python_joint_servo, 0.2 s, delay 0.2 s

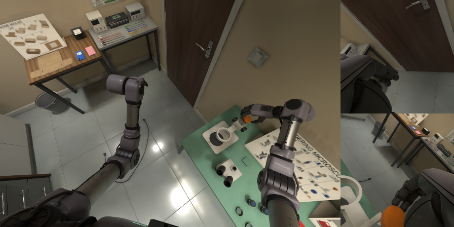R joints 37 26 73 58 -99 -67, 573 -374 277, 0 0 -100, 36 93 0, 46, tips 15 16 124, 23 77 125, 5 77 125, -13 77 122, -35 78 109. L joints 26 -2 108 -2 -96 -1, 565 262 351, 0 0 -100, -100 0 0, 96, tips 15 12 123, 26 -105 124, 5 -106 125, -16 -106 122, -40 -102 103. Torso joints 611. Base. Head 13 65. Camera 219 14 922, 40 9 -91, 23 -97 0
right.servo_j([0.640, 0.451, 1.271, 1.019, -1.730, -1.171])
right.gripper.move(0.046)
right.move_thumb(0.015, 0.016, 0.124)
right.move_index(0.023, 0.077, 0.125)
right.move_middle(0.005, 0.077, 0.125)
right.move_ring(-0.013, 0.077, 0.122)
right.move_little(-0.035, 0.078, 0.109)
left.servo_j([0.447, -0.032, 1.881, -0.031, -1.681, -0.010])
left.gripper.move(0.096)
left.move_thumb(0.015, 0.012, 0.123)
left.move_index(0.026, -0.105, 0.124)
left.move_middle(0.005, -0.106, 0.125)
left.move_ring(-0.016, -0.106, 0.122)
left.move_little(-0.040, -0.102, 0.103)
torso.move(0.611)
base.move(0.000, 0.000, 0.000)
head.move(0.227, 1.142)

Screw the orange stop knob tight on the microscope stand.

right.servo_j([0.640, 0.451, 1.271, 1.020, -1.730, -1.170])
right.gripper.move(0.036)
right.move_thumb(0.015, 0.021, 0.124)
right.move_index(0.023, 0.071, 0.125)
right.move_middle(0.005, 0.072, 0.125)
right.move_ring(-0.013, 0.071, 0.122)
right.move_little(-0.033, 0.071, 0.109)
